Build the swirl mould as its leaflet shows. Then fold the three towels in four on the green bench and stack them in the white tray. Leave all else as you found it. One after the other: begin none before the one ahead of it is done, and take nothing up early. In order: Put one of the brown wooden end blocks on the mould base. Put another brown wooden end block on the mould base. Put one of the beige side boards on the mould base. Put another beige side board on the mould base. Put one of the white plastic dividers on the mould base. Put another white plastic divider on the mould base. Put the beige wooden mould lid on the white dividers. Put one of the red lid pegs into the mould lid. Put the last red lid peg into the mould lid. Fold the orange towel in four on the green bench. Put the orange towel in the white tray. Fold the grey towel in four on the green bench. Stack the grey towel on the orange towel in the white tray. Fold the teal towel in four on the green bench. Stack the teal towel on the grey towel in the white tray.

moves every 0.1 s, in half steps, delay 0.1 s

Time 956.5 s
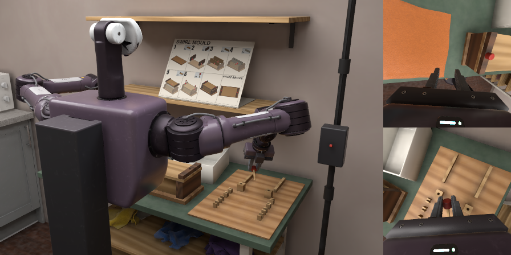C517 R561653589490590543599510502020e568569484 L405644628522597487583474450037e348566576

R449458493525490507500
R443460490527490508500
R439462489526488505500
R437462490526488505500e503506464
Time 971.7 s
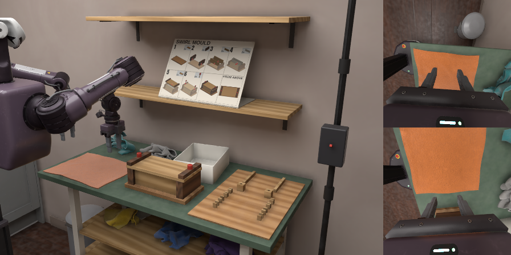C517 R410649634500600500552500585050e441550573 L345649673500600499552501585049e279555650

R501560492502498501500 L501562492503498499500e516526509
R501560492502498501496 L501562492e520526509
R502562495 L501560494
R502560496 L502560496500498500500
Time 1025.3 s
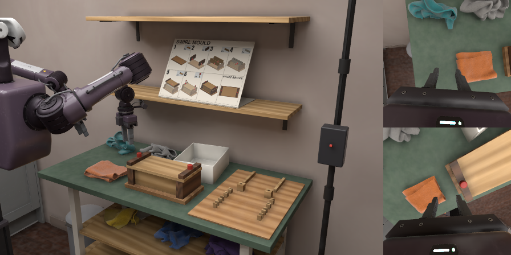C517 R427638626502600498561497421045e448545560 L367640663527592527573498432041e278550648

R443526525497486497500 L432494545515512485500
R443528525497484497500 L434494545515512485500e384566460
R445530526499484497500 L432494545515512485500e392570448
R448530525499486497500 L432494545515512485500
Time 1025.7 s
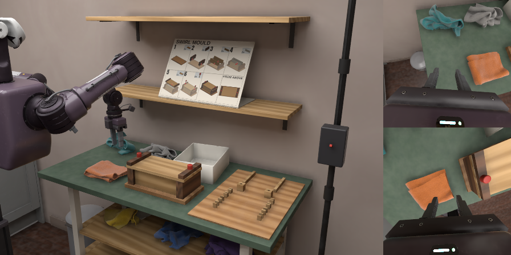C517 R415643632505600496568494427045e440546572 L354638671539586533567497426041e251561641

R448532523497486497500 L438492543515512485500
R448534523497486497500 L442494538513512486500
R450534524499486497500 L449496532512510488500
R451536522499486497500 L463496525510508491500
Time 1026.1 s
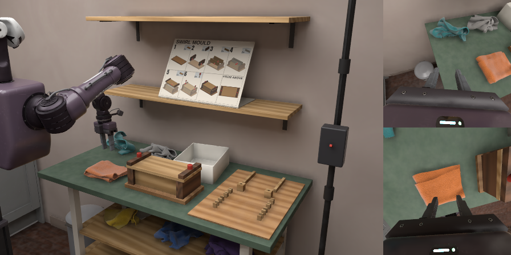C517 R401651639508599494577490437045e430550583 L337637683554576537559498419041e232574626

R451538522497486497500 L475496517506504496500
R454540521497488497500 L489496506503502497500
R456542520497488497500 L498498499
R462540518498490499500
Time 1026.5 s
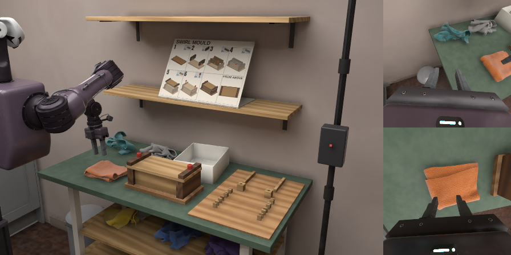C517 R391659644511599493582487445045e418557592 L331637687558571539556500417041e228578619

R468534514498492499500
R476524509499494497500
R482518505501494498500
hold
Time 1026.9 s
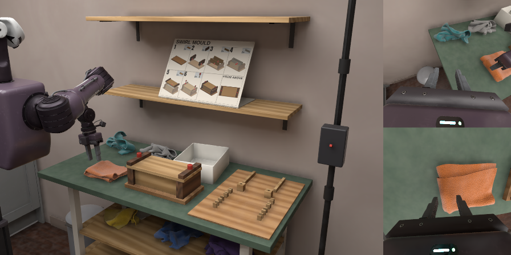C517 R383667648513599491586484451045e408563597 L331637687559571539555500417041e228578619

R499502497
hold
hold
hold
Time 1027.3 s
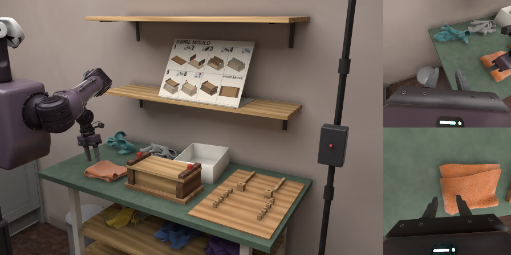C517 R381669649514599492587484453045e406564598 L331637687559571539555500417041e228578619

hold
R502498496 L502498496
R504498495 L504498495
hold
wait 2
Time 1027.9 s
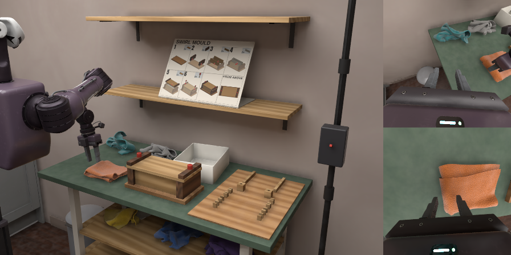C517 R382669649514599492587484453045e407564598 L332637687559571539555500417041e228578619

R500506496
R500512496
R500520496
R502524495500500500500e496528505
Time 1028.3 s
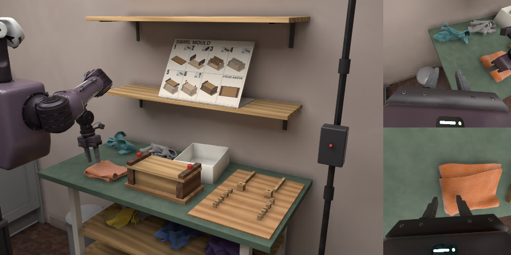C517 R382670648514599492587484453045e407565598 L332637687559571539555500417041e228578619

R502526495e500540504
R501524494
R501518494
R500512496
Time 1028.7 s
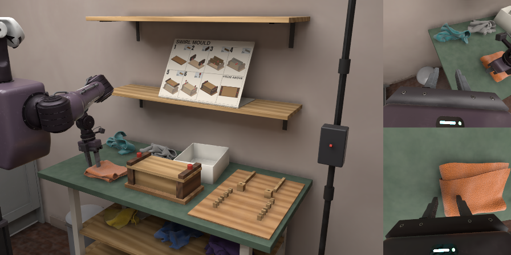C517 R382676648514599492587484453045e407571598 L332637687559571539555500417041e228578619

hold
hold
R502500496499500502500
hold
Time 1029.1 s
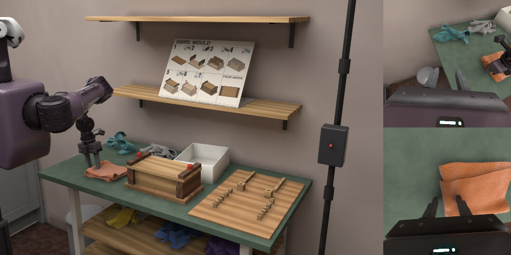C517 R382678648514599492587484453045e407572599 L332637687559571539555500417041e228578619

hold
hold
hold
R502502496503500499500
hold
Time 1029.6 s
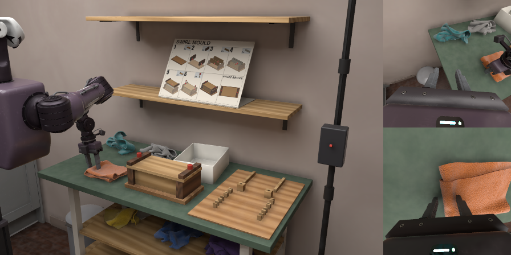C517 R382678648513599491587484453045e407572598 L332637687559571539555500417041e228578619

R502500496500500500497
R502502496
R502502495500500500493
R504500495
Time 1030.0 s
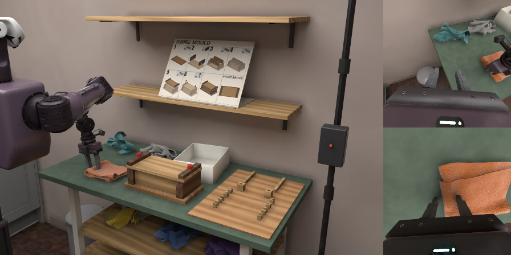C517 R382679648514599492587484453045e407573599 L332637687559571539555500417041e228578619

R505500493499500497491
R504500495
R502502495497500497496
R505502493497500497500
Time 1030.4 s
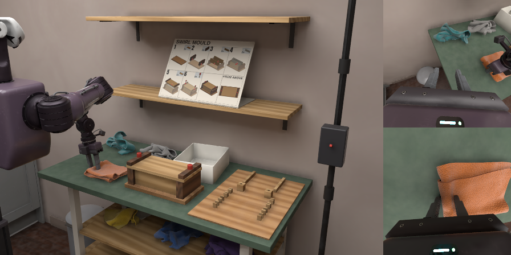C517 R383679647515598491586483453034e407573599 L332637687559571539555500417041e228578619

R504502495499500497496
R505502493498500495500
R505502493498500495495
R505502493497500497500
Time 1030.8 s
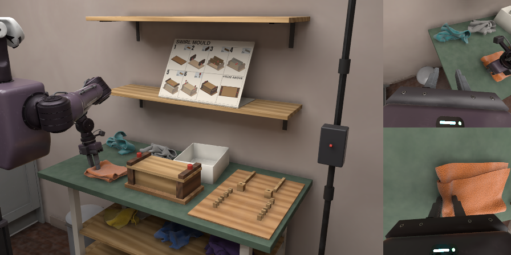C517 R383679647518598490586479453027e404573599 L332637687559571539555500417041e228578619

R505502493497500497496
R507504494
R505504493500500500495
R508502492
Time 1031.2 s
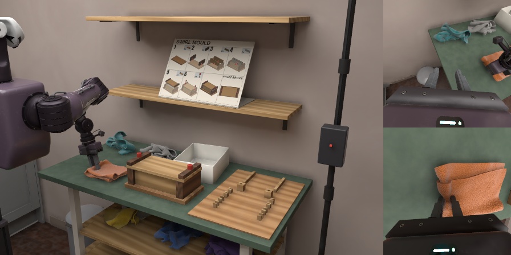C517 R384679646521597488585475454019e402574600 L332637687559571539555500417041e228578619

R508502492500500500492
hold
R505502493500500500494
R505504493500500500494
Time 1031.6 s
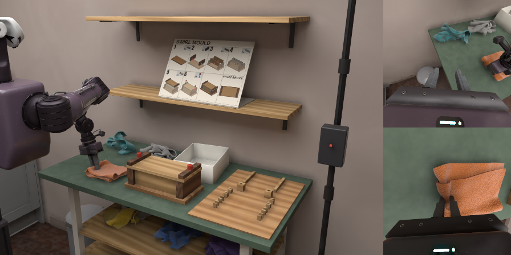C517 R385679646521597488585476454012e403573599 L332637687559571539555500417041e228578620

R507504494500500500495
R507504494500500500495
R507504494501500498495
hold
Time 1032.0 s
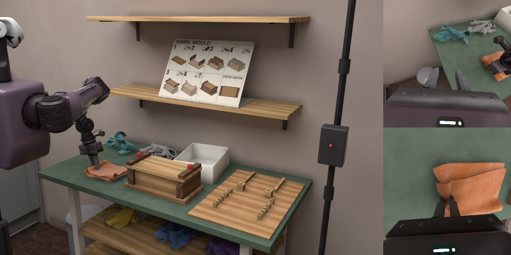C517 R385679646520597488586476454011e404573599 L332637687559571539555500417041e228578620

hold
R512486492499502502500
R517468490501502503500
R526450485504500506500
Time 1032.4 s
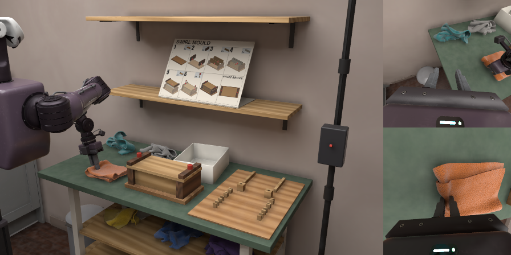C517 R385677646520597488586477454010e405572599 L331637687559571539555500417041e228578620

R530434482503500508500
R533430480503502508500
R536434478505500509500
R540436478505500509500
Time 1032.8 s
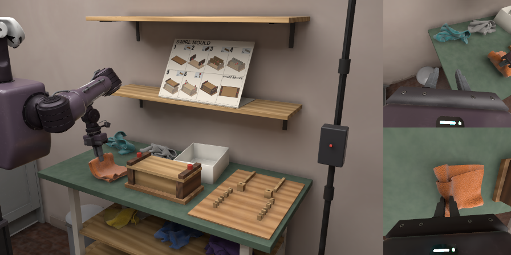C517 R392665643515598491586483453009e418562594 L332637687559571539555500417041e228578619

R540438478503500508500
R537438479503496508500
R536434483505492509500
R537432486505488509500
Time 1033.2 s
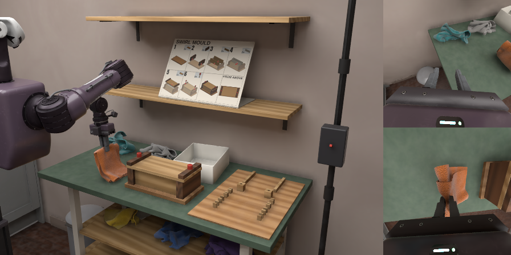C517 R400651639509599495588490454009e431553584 L332637687559571539555500417041e228578619

R535432489505484509500e519452456
R534432493503480508500e506444457
R533432495504478506500e506454461
R533440499505474502500e505466469
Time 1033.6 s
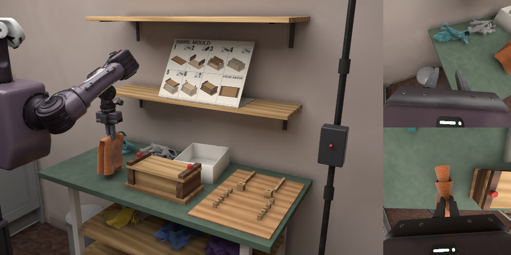C517 R408636637503600499593497464009e437543573 L332637687559571539555500417041e228578619

R533448504506470496500
R532450507508470492500
R531450509508470491500
R533454510508470491500
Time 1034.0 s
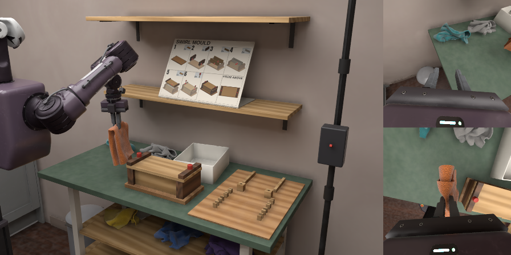C517 R414625638504600503598497482009e437535566 L332637687559571539555500417041e228578619

R533458510508470492500
R535462511508470492500
R535468511508470491500
R535474509508470491500
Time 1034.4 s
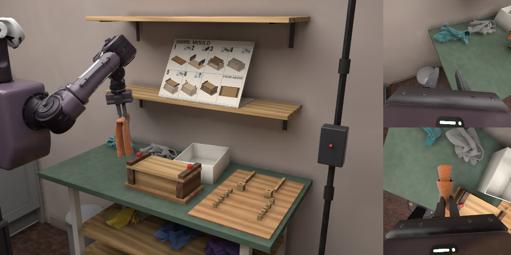C517 R422614641509599512599490507009e437531561 L332637687559571539555500417041e228578619

R537480505508470491500
R540484504507470488500
R542486503506470485500
R544488504506472485500
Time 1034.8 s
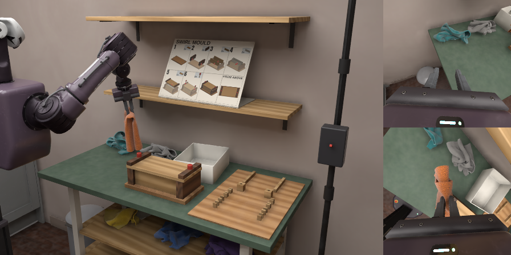C517 R431609643513597520594482529009e438529556 L332637687559571539555500417041e228578619

R545488502506472485500e517510486
R546490500506472485500e523514482
R549490498506472487500e524514480
R550490496506470485500e528520477
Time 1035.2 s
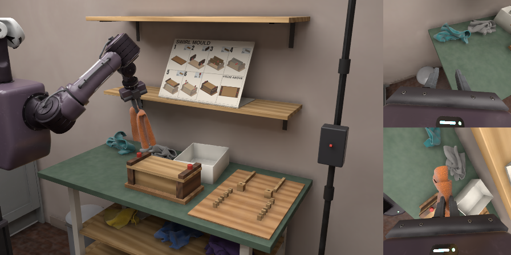C517 R441607645518594528583470547009e442530552 L332637687559571539555500417041e228578619

R551492494506472485500e531524474
R552494492506472485500e532528472
R552496490506472485500e533532469
R557498484506474487500e531534463
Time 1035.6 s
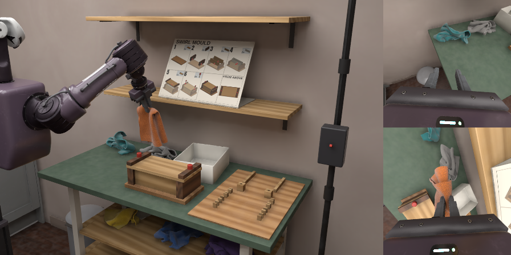C517 R452605644521591537567460562009e449534545 L332637687559571539555500417041e228578619

R562498479507478488500
R565500476507482488500
R569500473507484490500e527536459
R572504470507486490500e526540461
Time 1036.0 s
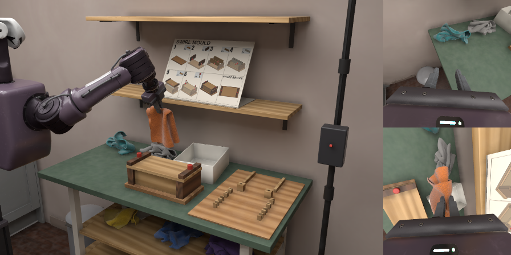C517 R466606641522587545551451570009e455541535 L332637687559571539555500417041e228578619

R572506470507488490500
R570506470506490492500
R569506467506490492500
R567506466506490492500
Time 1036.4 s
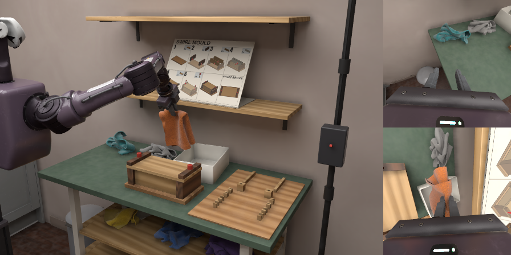C517 R482607635523583550541445572009e460549525 L332637687559571539555500417041e228578619

R565506467506490492500
R558506468503492493500
R550508472503494493500e505526483
R537504479502494495500
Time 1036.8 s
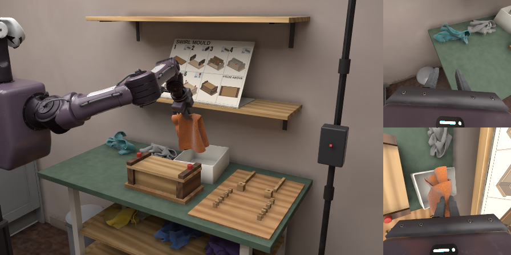C517 R496609628524580555533440573009e462555517 L332637687559571539555500417041e228578619

R524502484502496496500
R510500491
hold
hold
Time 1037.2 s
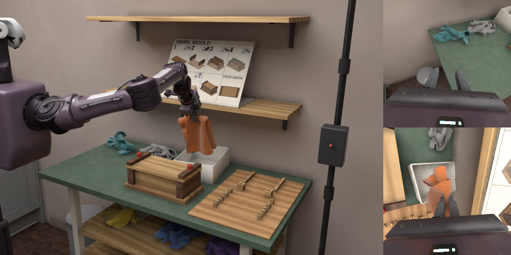C517 R503610625524579556530439573009e462558514 L332637687559571539555500417041e228578619

hold
hold
hold
R496498498
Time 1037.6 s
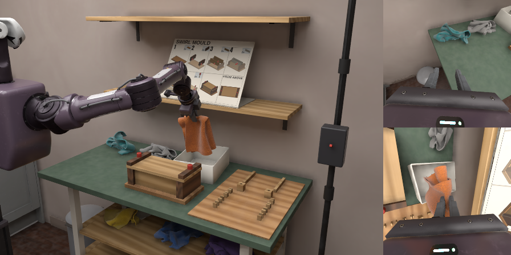C517 R503610625524579556530439573009e462558514 L332637687559571539555500417041e228578619

hold
hold
R498496499502498501500
hold
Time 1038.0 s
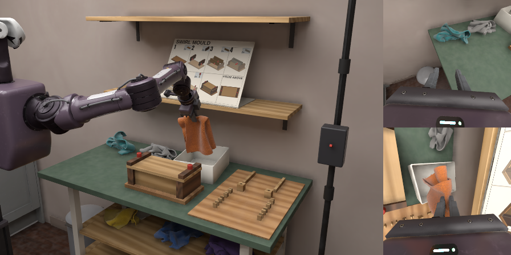C517 R502610625524579556530439573009e462558514 L332637687559571539555500417041e228578619

R499498497
hold
hold
hold
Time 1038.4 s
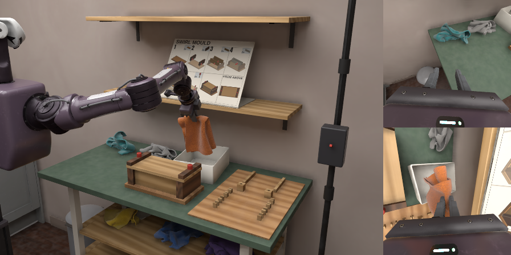C517 R502610625523579557530439573009e462558514 L332637687559571539555500417041e228578619

hold
hold
hold
hold
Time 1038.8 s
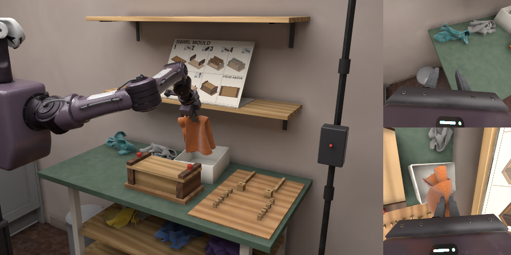C517 R502610625523579557530439573009e462558514 L332637687559571539555500417041e228578619

hold
hold
hold
hold
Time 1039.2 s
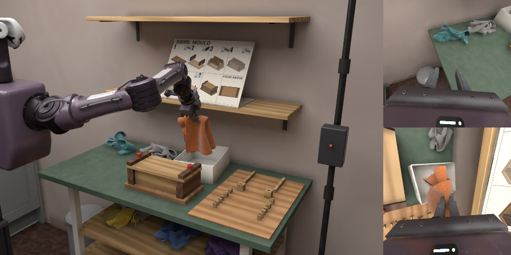C517 R502610625523579557530439573009e462558514 L332637687559571539555500417041e228578619

R497512503503500497500
R498528510509500495500
R502542516513498495500
R503550523516498494500
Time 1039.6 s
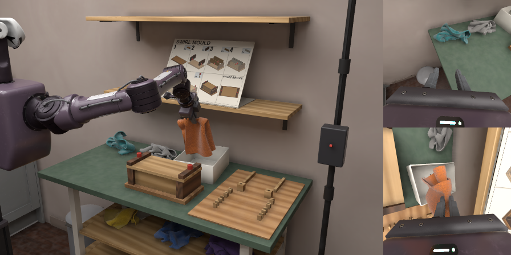C517 R502613626525577559529436572009e462560514 L332637687559571539555500417041e228578619

R504552530518498493500
R507548534520500494500
R512542538521500492500
R516536544522500490500
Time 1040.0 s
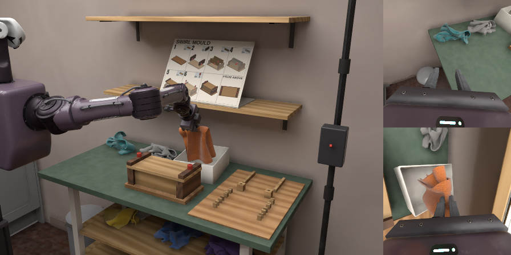C517 R504625633527568568525427563009e463565514 L332637687559571539555500417041e228578619

R519530547524500491500
R519524552523500493500
R521520553521500492500
R522516553517500492500
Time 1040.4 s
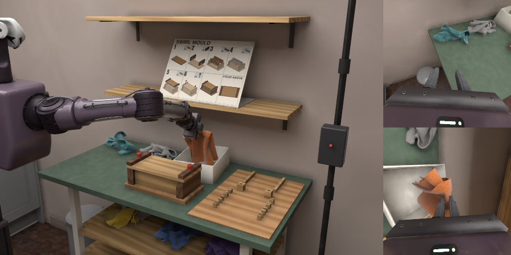C517 R508633644531555578521417551009e465569521 L332637687559571539555500417041e228578619

R524514554514500493500
R522510555513500495500e495516570
R521506551511500496500
R518502543509500495500
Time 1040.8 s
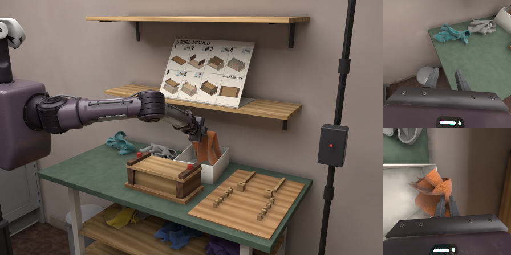C517 R513637656533545583517411542009e465572534 L332637687559571539555500417041e228578619

R513500530508500497500
R509498519505500498500
R503496508
R500498500503500499500
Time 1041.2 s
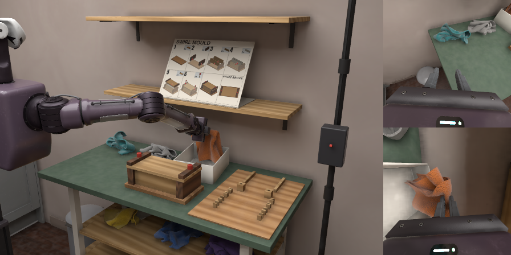C517 R517638664533541585515409538009e463576543 L332637687559571539555500417041e228579619

hold
hold
R498496499
hold
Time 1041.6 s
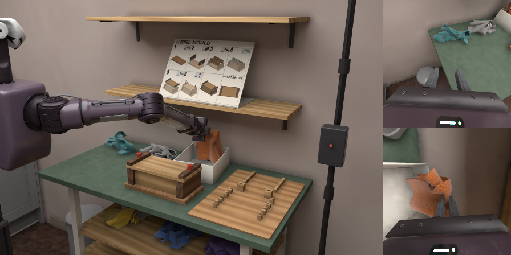C517 R517638664533541585515409538009e463576543 L332637687559571539555500417041e228579619

hold
R499494497
hold
hold
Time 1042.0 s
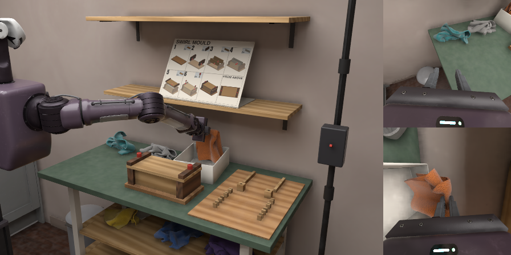C517 R517638665533541585515409538009e463576543 L332637687559571539555500417041e228579619

hold
hold
hold
hold
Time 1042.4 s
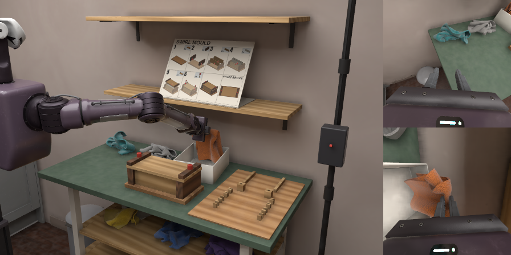C517 R517638665533541585515409538009e463576543 L332637687559571539555500417041e228579619

hold
hold
hold
hold
hold
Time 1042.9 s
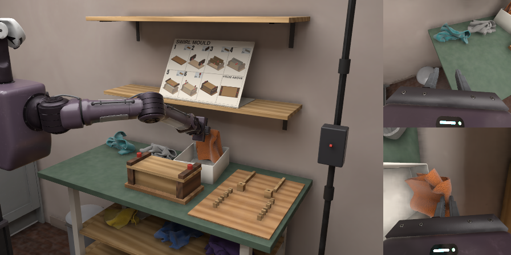C517 R517638665533541585515409538009e463576543 L332637687559571539555500417041e228579619

hold
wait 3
R505500509
R510504517503502499500
R510512522
